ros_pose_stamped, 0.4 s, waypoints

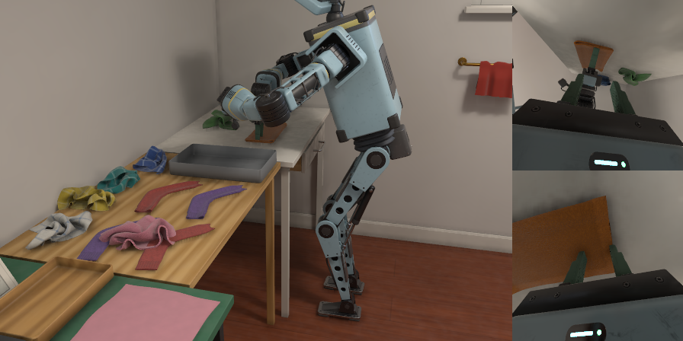R 413 -22 806, 5 0 -100, -1 100 0, 43. L 426 150 933, -2 -81 -58, 100 -2 0, 49. Base. Camera -235 2115 1489, 28 -89 -36, -96 -29 -2
right_pose: {position: {x: 0.4127, y: -0.0222, z: 0.8057}, orientation: {x: -0.006, y: 1.000, z: 0.000, w: 0.026}}
right_gripper: {position: 0.0429}
left_pose: {position: {x: 0.4259, y: 0.1500, z: 0.9330}, orientation: {x: 0.633, y: 0.624, z: -0.328, w: 0.320}}
left_gripper: {position: 0.0495}
base: {forward: 0.0000, left: 0.0000, turn_left: 0.000}

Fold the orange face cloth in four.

right_pose: {position: {x: 0.4132, y: -0.0222, z: 0.8002}, orientation: {x: -0.006, y: 1.000, z: 0.001, w: 0.026}}
